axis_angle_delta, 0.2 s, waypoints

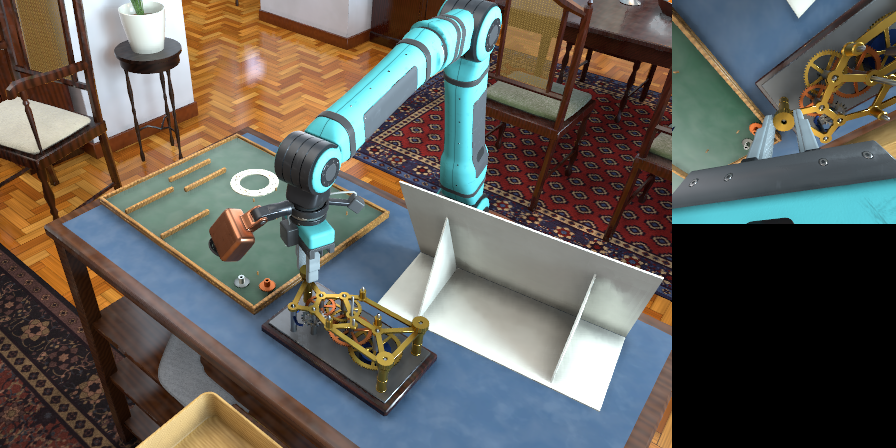R 774 -17 102, 0 0 -100, 46 89 0, 27. Base. Camera 1415 454 820, -66 -43 -61, -56 83 3

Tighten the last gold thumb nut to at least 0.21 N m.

position: -0.1 0.1 -0.1; rotation: 0.00 0.00 -1.00 35.5; gripper: 2.1
base: 0.0 0.0 0.0
